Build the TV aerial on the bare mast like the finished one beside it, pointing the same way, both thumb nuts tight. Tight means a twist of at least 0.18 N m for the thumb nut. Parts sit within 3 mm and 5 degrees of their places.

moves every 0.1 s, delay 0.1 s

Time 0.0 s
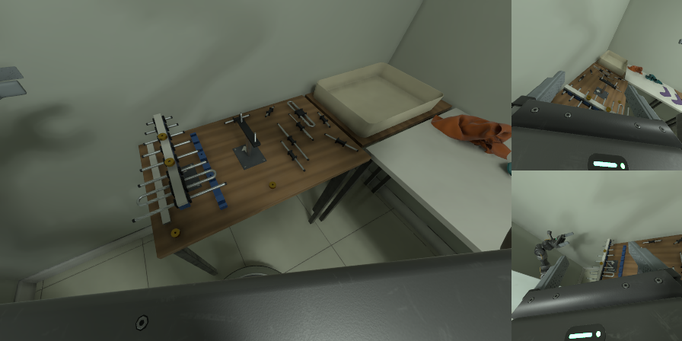C554 R517505319420532551560535572110e623509304 L392542331571519568570485430110e342573239 E495555

hold
R500498500 L500497500
R500492500e500492500 L500492500e500492500
R500484500e500484500 L500484500e500484500
R500477499e500477500 L500477499e500478500
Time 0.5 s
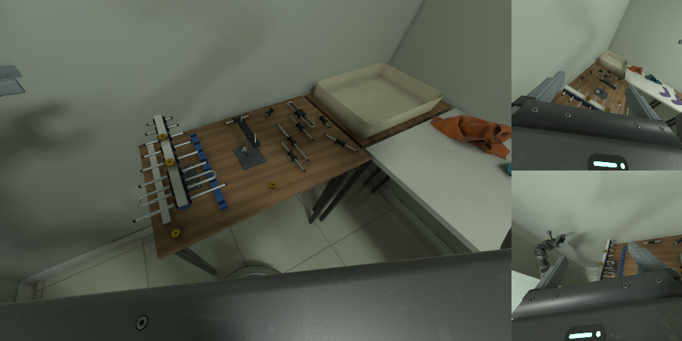C555 R517504319420532551560535572110e623510304 L392542331571519568570485430110e342574239 E495555

R501472499e499475500 L500472499e499473500
R500472500e499474500 L500472500e499473500
R500475500e499476500 L500475500e499475500
R500478500e500478500 L500478500e500478500
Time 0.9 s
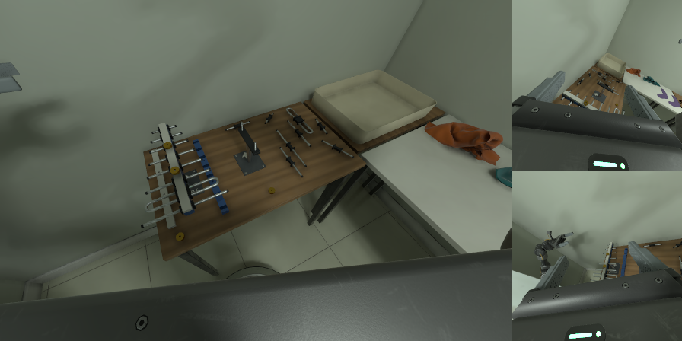C554 R517503319420532551560535572110e622510304 L392541331571519568570485430110e341573239 E495555

R500479500e501479500 L500479500e500479500
R500480500e501479500 L501480500e500480500
R500480500e500479500 L501480500e500479500
R500479500e500479500 L500479500e500479500
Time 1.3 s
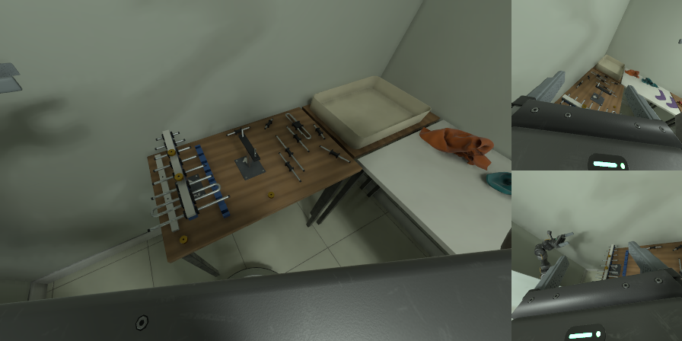C554 R517503319420532551560535572110e622510304 L392541331571519568570485430110e341573239 E495555

R500482500e501481500 L500482500e501482500
R500489500e502486501 L500489500e502488500
hold
hold
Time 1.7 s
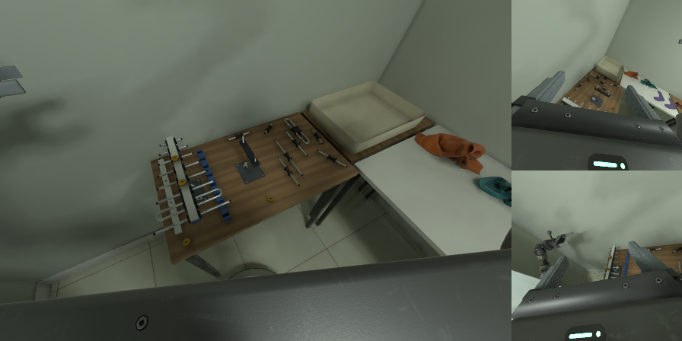C554 R517505319420532551560535572110e623510304 L392543331571519568570485430110e342574239 E495555

hold
hold
hold
hold
B500500497
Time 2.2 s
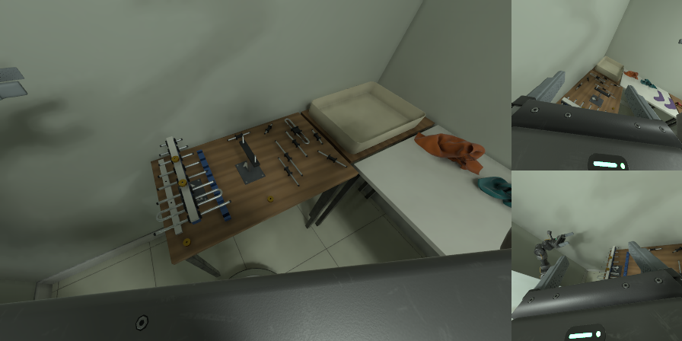C554 R517505319420532551560535572110e623510304 L392543331571519568570485430110e342574239 E495555

B500500490
B500500482
B500500476
R502499499 L502499501 B500500470
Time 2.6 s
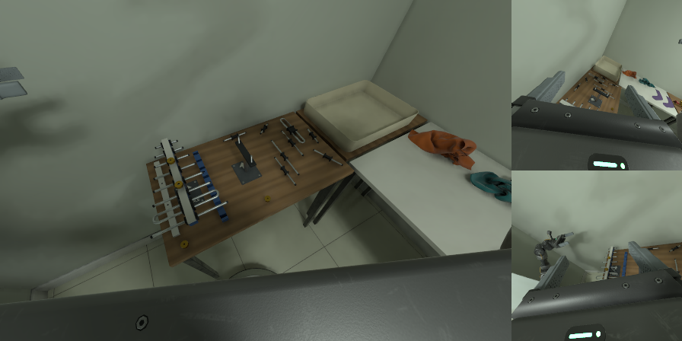C554 R517505319420532551560535572110e622510305 L392543331571519568570485430110e342574238 E495555

R502499499 B500500463
B500500456
B500500450
B500500444
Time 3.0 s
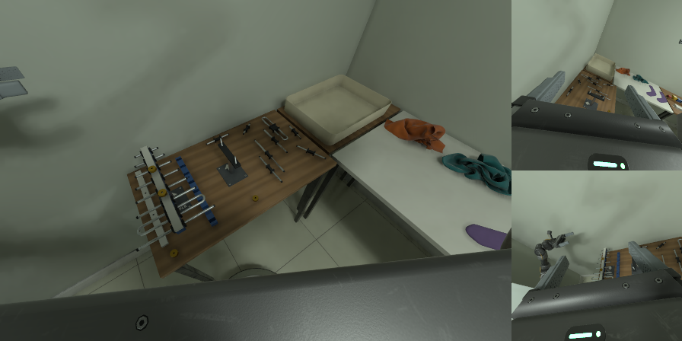C554 R517505319420532551560535572110e622509306 L392543332571518568570485430110e342573236 E495555

B500500440
R501500500 B500500436
L501500500 B500500432
L501500500 B500500427
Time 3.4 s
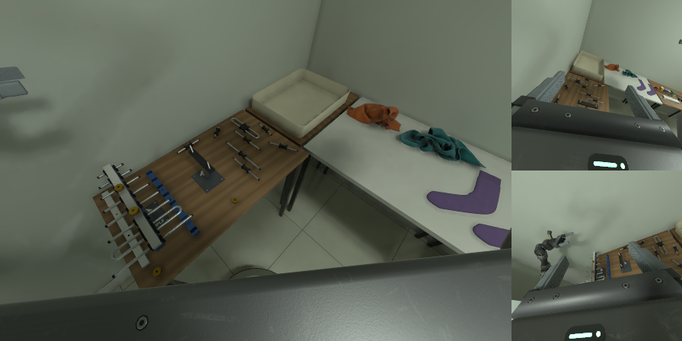C554 R517505319420532551560535572110e621510307 L392543332571519568570485430110e341573235 E495555

B500500423
R502500500 L501499500 B500500421
L501499500 B500500419
B500500418
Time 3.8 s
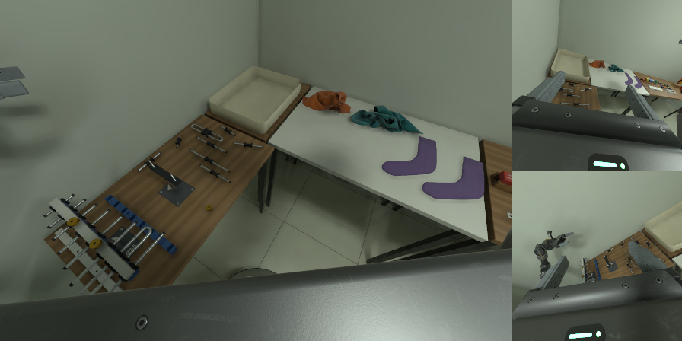C554 R518505319420532551560535572110e621510307 L392543332571519568570485430110e341573234 E495555

B500500416
B500500415
B500500416
B500500416
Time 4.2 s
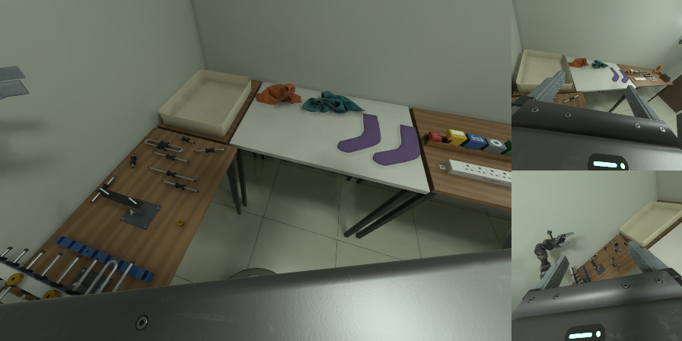C554 R518505319420532551560535572110e621510307 L392543332571519568570485430110e341573234 E495555

B500500417
B500500420
B500500422
B500500426
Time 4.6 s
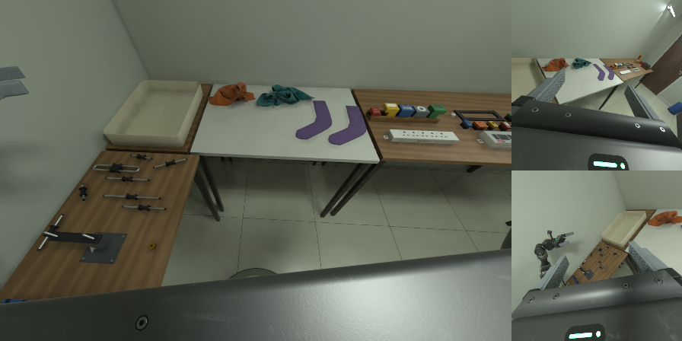C554 R518505319420532551560535572110e621510307 L392543332571519568570485430110e341573235 E495555

B500500429
B500500432
B500500438
R499500499 B500500444
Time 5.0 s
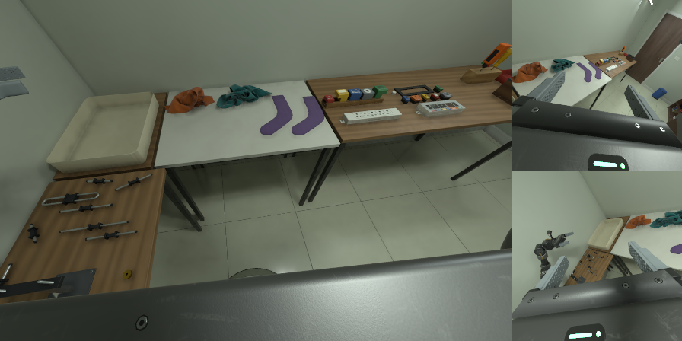C554 R518505319420532551560535572110e621510306 L392543332571519568570485430110e341573236 E495555

L499500499 B500500449
B500500453
B500500460
B500500467
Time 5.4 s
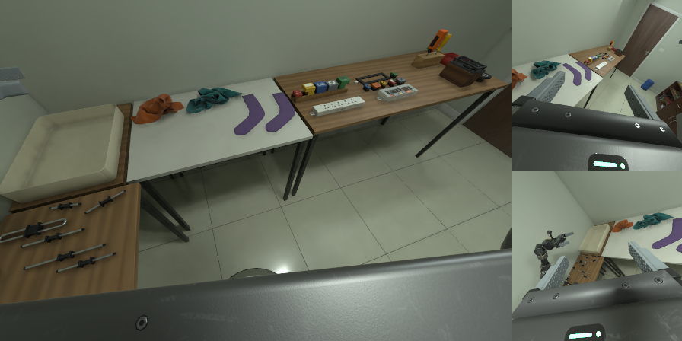C554 R517505319420532551560535572110e622510305 L392543332571519568570485430110e341573237 E495555

B500500473
L499500499 B500500479
R499499500 B500500486
L499500499
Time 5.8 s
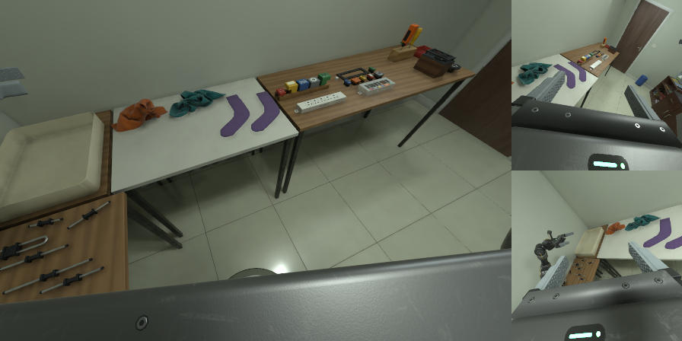C554 R517505319420532551560535572110e623510304 L392543332571519568570485430110e341573238 E495555

R499500500 B505500499
B516500501
B531500500
B544500500
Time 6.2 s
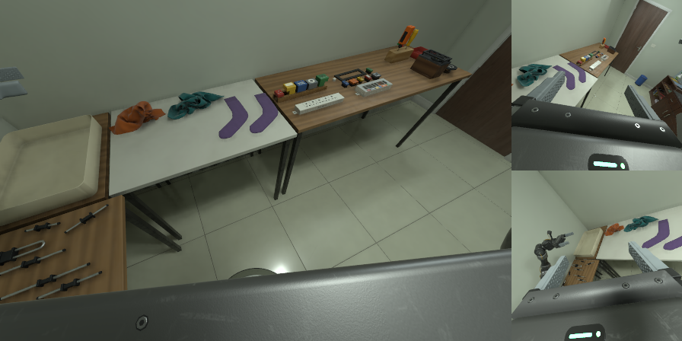C554 R517504319420532551560534572110e623510304 L392542332571518568570486430110e342574240 E495555

B554500500
L500502506 B558500501
B559500501
B556500501
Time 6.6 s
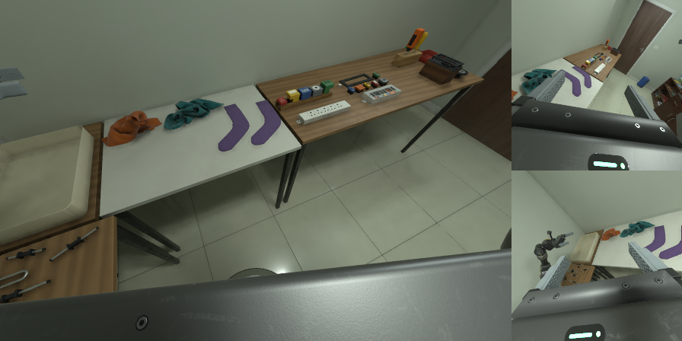C555 R517505319420532551560535572110e623509300 L392543331571519568570485430110e342573235 E495555

B550500500
R500499498 B540500500
B528500500
B513500500
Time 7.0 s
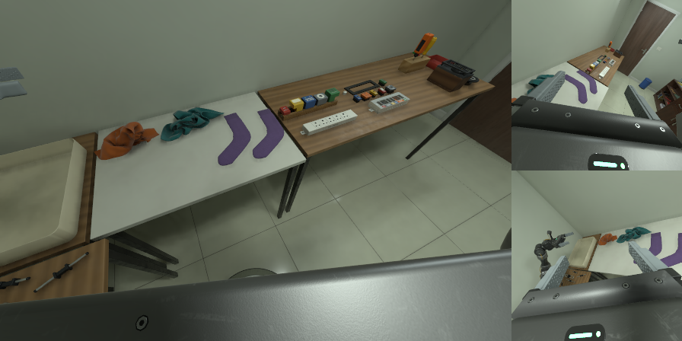C555 R517505319420532551560535572110e623509301 L392543331571519568570485430110e342573236 E495555

B503500502
B499500506
B499500512
B500500517
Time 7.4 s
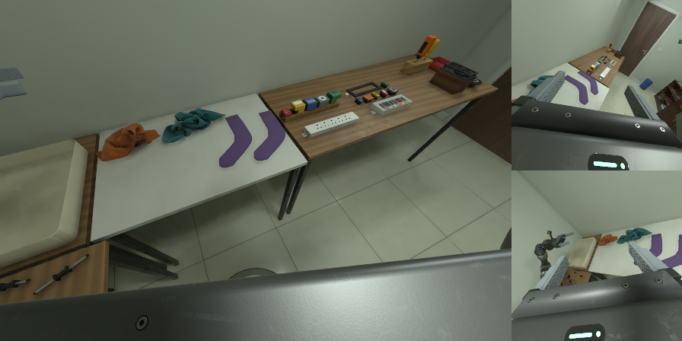C554 R517505319420532551560534572110e623510304 L392542332571518568570486430110e342574241 E495555

B500500523
L499501502 B500500528
B500500533
L499499496 B500500538
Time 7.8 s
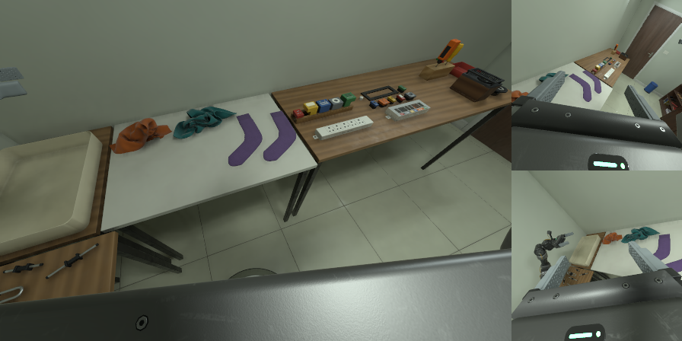C555 R517505319420532551560535572110e624509302 L392543331571519568570485430110e342573240 E495555

B500500543
R499500501 B500500547
B500500551
B500500556
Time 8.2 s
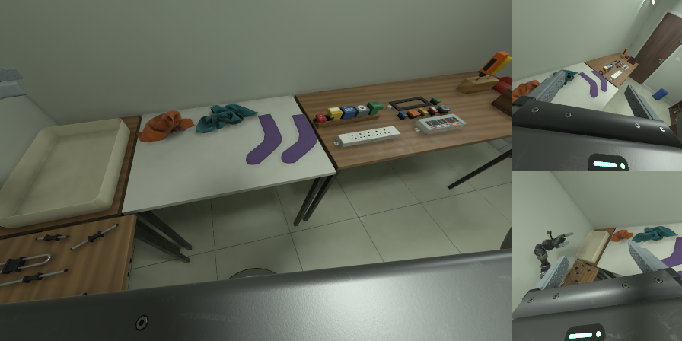C554 R517505319420532551560535572110e624509301 L392543331571519568570485430110e342574242 E495555

B500500559
L499499498 B500500563
B500500567
B500500570
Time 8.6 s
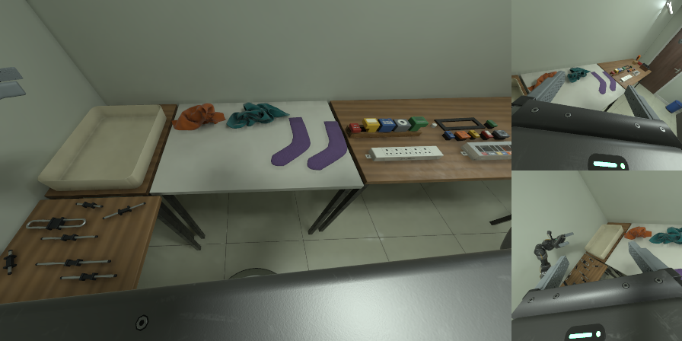C554 R517505319420532551560535572110e625509301 L392542331571518568570485430110e342574243 E495555

B500500572
B500500575
B500500578
B500500581
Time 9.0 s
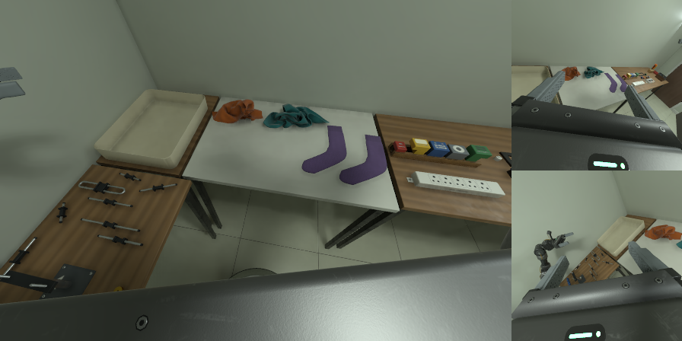C554 R517505319420532551560535572110e625509300 L392543331571519568570485430110e342574244 E495555

R499500499 B500500581
B500500583
L500500499 B500500585
B500500586
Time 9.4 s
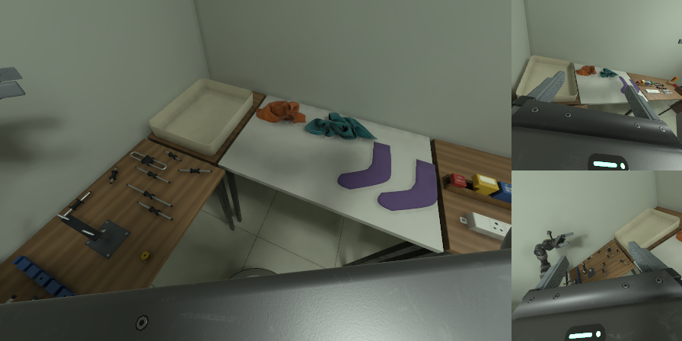C554 R517505319420532551560535572110e625509300 L391543331571519568570485430110e343574244 E495555

B500500586
B500500586
B500500587
B500500585
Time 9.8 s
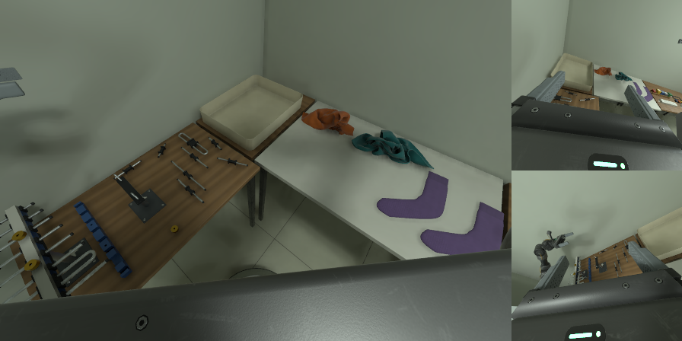C554 R517505319420532551560535572110e625509300 L391543331571519568570485430110e343574244 E495555

B500500585
B500500583
B500500583
B500500581
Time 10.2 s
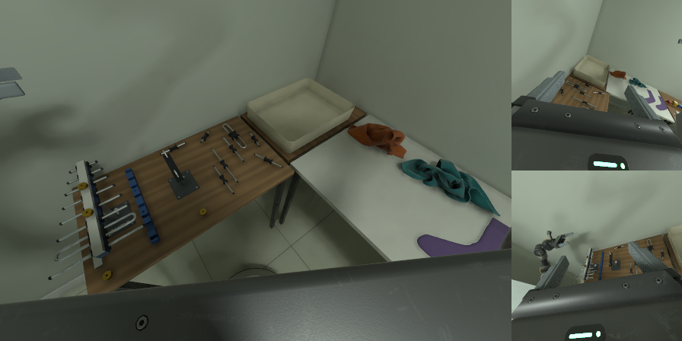C554 R517505319420532551560535572110e625509300 L391543331571519568570485430110e343574244 E495555

B500500578
B500500575
B500500573
B500500570
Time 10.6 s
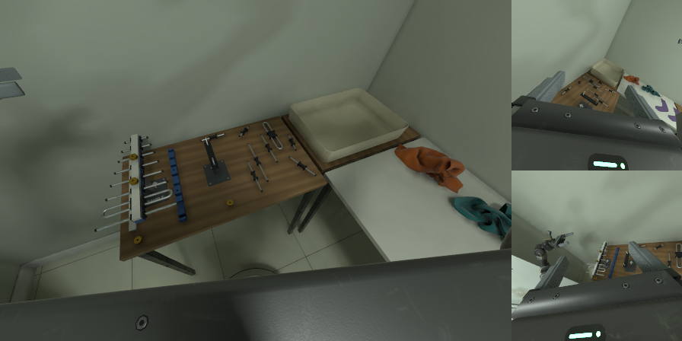C554 R517505319420532551560535572110e625509301 L391543331571519568570485430110e343574243 E495555

B500500566
B500500563
R501500500 L501500501 B500500559
B500500555
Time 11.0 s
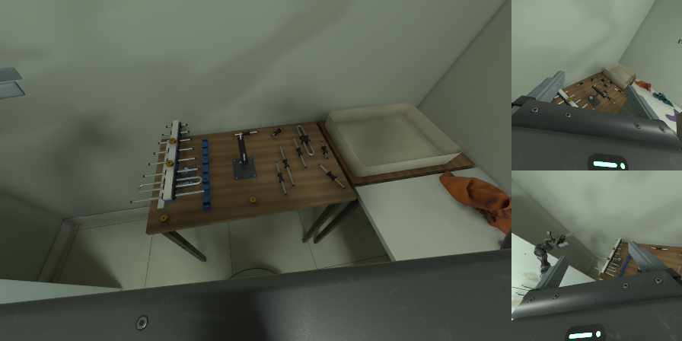C554 R517505319420532551560535572110e624509301 L391543331571519568570485430110e342574242 E495555

B500500551
L501499500 B500500547
B500500541
B500500537
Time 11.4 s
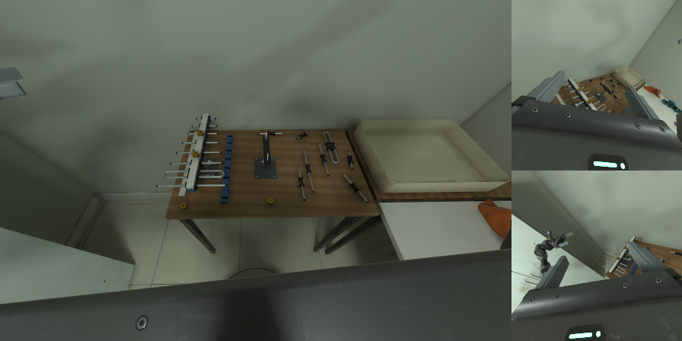C554 R517505319420532551560535572110e624509302 L392543331571519568570485430110e342574241 E495555

B500500532
B500500527
R501500500 B500500521
B500500517
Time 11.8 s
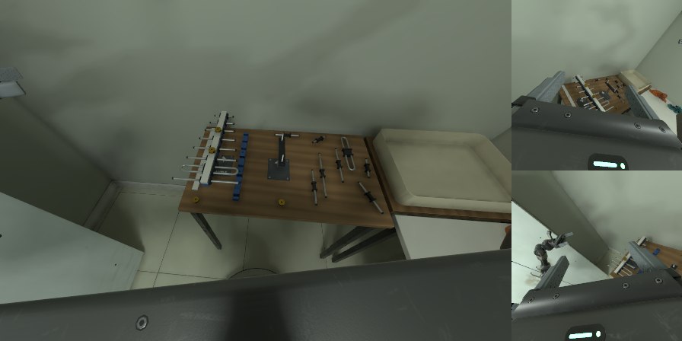C554 R517505319420532551560535572110e623509303 L392543331571519568570485430110e342574240 E495555

R502500499 L502500501 B500500511
B500500506
R501499500
hold
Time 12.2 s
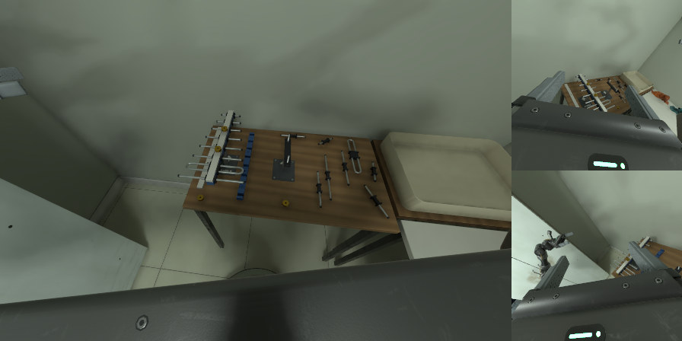C554 R517505319420532551560535572110e623510304 L392543332571519568570485430110e342574239 E495555

hold
hold
E498500
E483498
E460495
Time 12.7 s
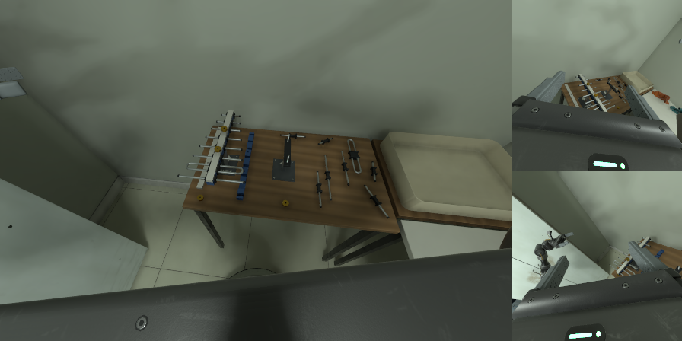C554 R517505319420532551560535572110e623509305 L391543331571519568571485431110e342573238 E494555

E442492
E442492
hold
hold
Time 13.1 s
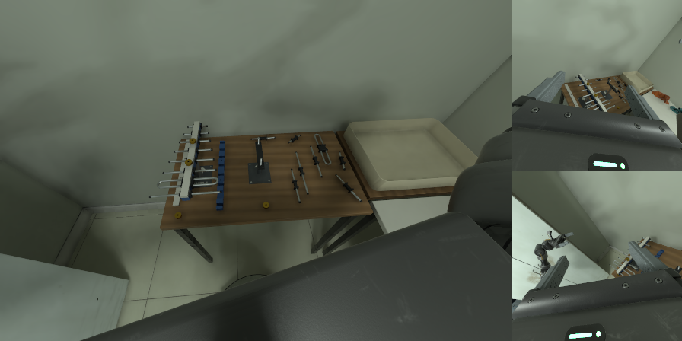C553 R497505321411532532542535584110e604510329 L372543305554519582584485448110e344574204 E482553

hold
hold
hold
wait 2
L496506485
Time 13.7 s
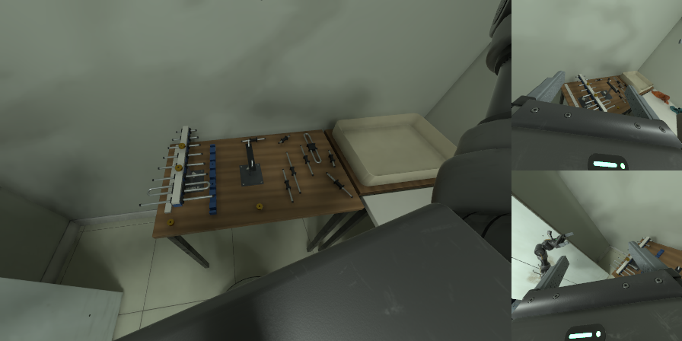C552 R494505320410532528539535585110e600510333 L370543300551519584586485451110e345574198 E479553

L493513469500500500460
L490520457499500500460e513523474
L489523451499500501460e516518463
L490526448498501501460e519514457
